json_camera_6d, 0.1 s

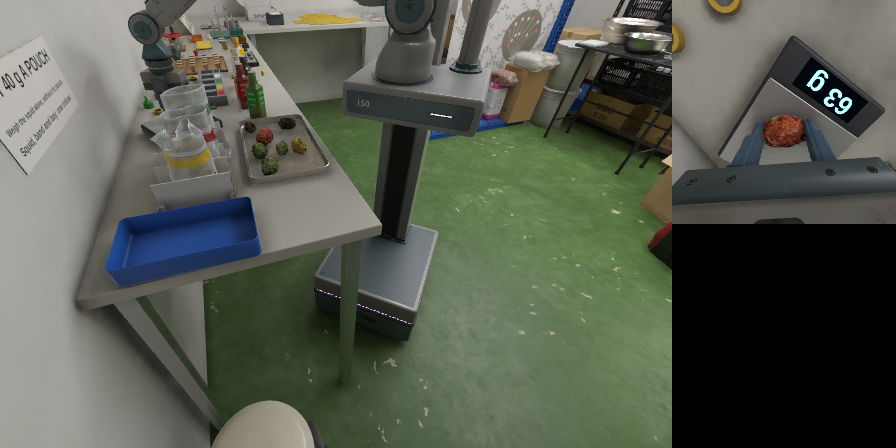R -490 -341 939, 0 75 66, 100 3 -3, 47. Base. Camera 1236, 0 -75 -66
{"arm": {"position": [-0.490, -0.341, 0.939], "rotation": [0.040, -0.664, 0.747, 0.999, 0.029, -0.027], "gripper": 0.047}, "base": [0.000, 0.000, 0.000]}

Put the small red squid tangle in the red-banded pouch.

{"arm": {"position": [-0.490, -0.341, 0.939], "rotation": [0.039, -0.663, 0.748, 0.999, 0.029, -0.026], "gripper": 0.045}, "base": [0.000, 0.000, 0.000]}
